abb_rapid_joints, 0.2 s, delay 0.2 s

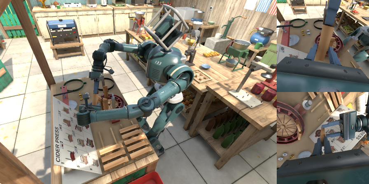R joints 101 14 -85 80 -88 73 -87, 543 58 287, 30 37 -88, 35 82 46, 9. L joints 82 20 -76 35 -41 99 -101, 571 100 220, -34 -82 -47, -89 44 -12, 38. Torso joints 378. Base. Camera 621 760 846, -36 -68 -64, -90 43 5
T_ROB_R: MoveAbsJ [101.4,13.9,-84.6,79.7,-88.1,72.6,-87.2], vmax, fine, tool0;
T_ROB_R: g_MoveTo 8.8;
T_ROB_L: MoveAbsJ [82.5,20.5,-76.0,34.7,-41.5,98.7,-101.4], vmax, fine, tool0;
T_ROB_L: g_MoveTo 37.8;
Set_torso [377.7];
Set_base [0.0,0.0,0.0];

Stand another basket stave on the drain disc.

T_ROB_R: MoveAbsJ [101.7,15.6,-88.9,76.2,-85.7,77.9,-71.5], vmax, fine, tool0;
T_ROB_R: g_MoveTo 0.0;
T_ROB_L: MoveAbsJ [85.6,28.7,-81.3,45.4,-45.9,97.3,-110.7], vmax, fine, tool0;
T_ROB_L: g_MoveTo 35.6;
Set_torso [379.6];
